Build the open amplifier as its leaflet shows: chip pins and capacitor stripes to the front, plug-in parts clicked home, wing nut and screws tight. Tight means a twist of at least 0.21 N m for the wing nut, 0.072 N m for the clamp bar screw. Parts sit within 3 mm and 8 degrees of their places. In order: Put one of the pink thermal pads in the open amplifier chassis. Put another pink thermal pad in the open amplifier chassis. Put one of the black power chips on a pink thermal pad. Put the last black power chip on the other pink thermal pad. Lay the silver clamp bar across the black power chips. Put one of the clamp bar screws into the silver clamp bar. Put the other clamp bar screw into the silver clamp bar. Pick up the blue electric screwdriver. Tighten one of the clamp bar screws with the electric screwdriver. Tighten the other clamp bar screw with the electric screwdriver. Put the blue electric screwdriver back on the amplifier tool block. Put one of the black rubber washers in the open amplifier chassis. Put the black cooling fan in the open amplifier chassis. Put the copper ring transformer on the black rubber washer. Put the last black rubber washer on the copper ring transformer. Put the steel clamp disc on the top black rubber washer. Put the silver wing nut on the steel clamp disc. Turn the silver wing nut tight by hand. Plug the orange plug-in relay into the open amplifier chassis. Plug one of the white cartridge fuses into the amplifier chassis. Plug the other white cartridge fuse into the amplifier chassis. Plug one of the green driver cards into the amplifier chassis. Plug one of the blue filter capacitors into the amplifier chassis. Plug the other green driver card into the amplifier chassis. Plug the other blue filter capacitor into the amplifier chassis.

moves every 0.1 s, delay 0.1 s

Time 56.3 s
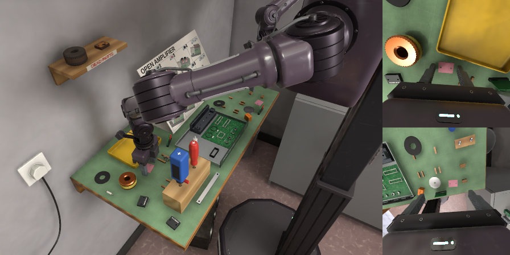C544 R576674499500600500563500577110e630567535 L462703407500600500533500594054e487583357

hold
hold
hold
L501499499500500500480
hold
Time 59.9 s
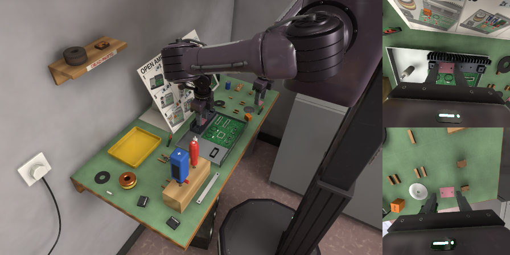C544 R582700503500600500565500576049e627577534 L512694461500600500551500586037e496588398

hold
hold
hold
L500500499
L500502500
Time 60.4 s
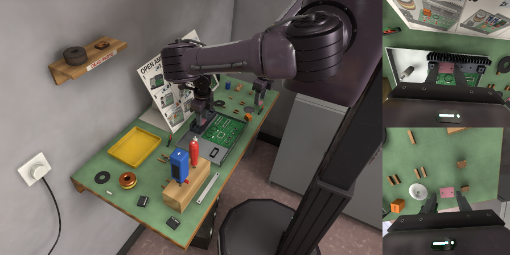C544 R582700503500600500565500576049e627577534 L512694461500600501551499586037e496588398

L501504500500501500500
L501504500
L501504499
L501499499
hold
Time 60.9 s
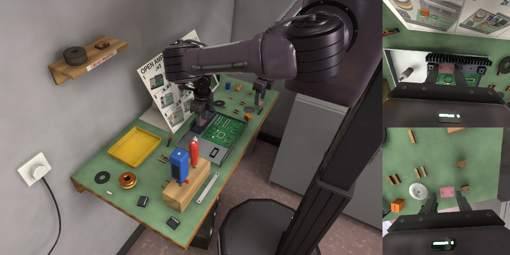C544 R582700502500600500565500576049e627577534 L512695461500600501552499585037e497588399

hold
hold
hold
hold
hold
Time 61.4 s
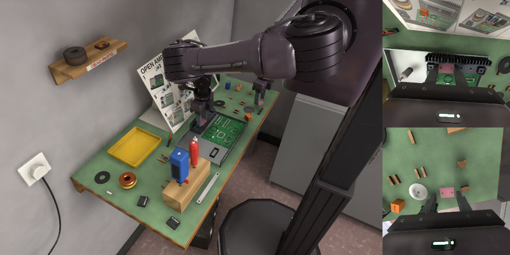C544 R582700503500600500565500576049e627577534 L512695462500600500552500585037e497588399

L500498499
hold
L501498498
L502500498
L501503498
L500504498
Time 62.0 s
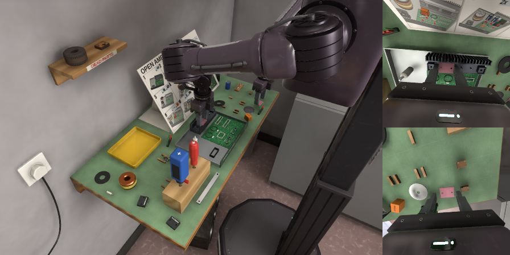C544 R582700503500600500565500576049e627577534 L512695461500600500552500585037e497588399

L500504499
L500504499
L500504499500500501500
L500503498
hold
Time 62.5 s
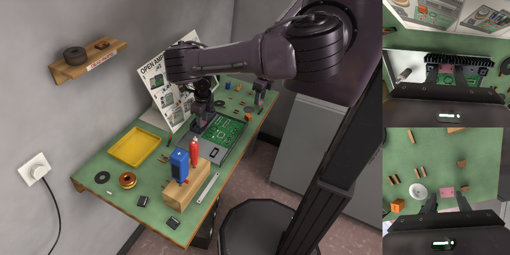C544 R582700503500600500565500576049e627577534 L513697461500600500552500585037e498590399

hold
R500500499
R500502499
R501503500
R501504500
R500504500
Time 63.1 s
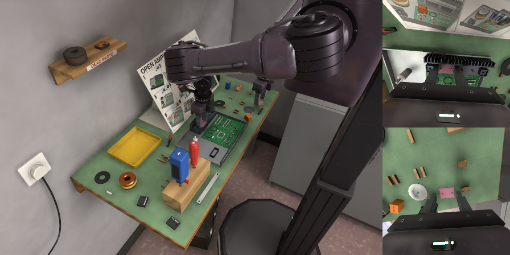C544 R582701503500600500565500576049e626578534 L513697461500600500552500585037e498590399

R500504499
R501504499
R501504499
R500503499
R500499499500500500485 L500499499
